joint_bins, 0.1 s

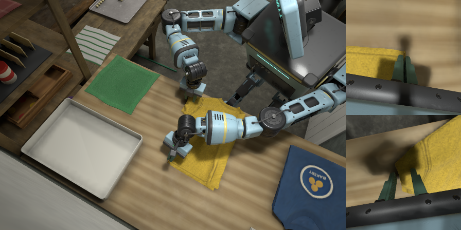R joints 114 48 -85 121 85 -91 49, 440 -192 41, 0 1 -100, -40 92 1, 31. L joints 117 -12 -94 34 69 -71 -120, 710 -32 21, 40 7 -91, 17 -99 0, 3. Torso joints 339. Base. Camera 931 161 991, -34 -32 -89, -74 67 4

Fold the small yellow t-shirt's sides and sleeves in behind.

125 129 127 128 125 130 127 72 128 128 128 128 128 128 128 3 128 128 128 128
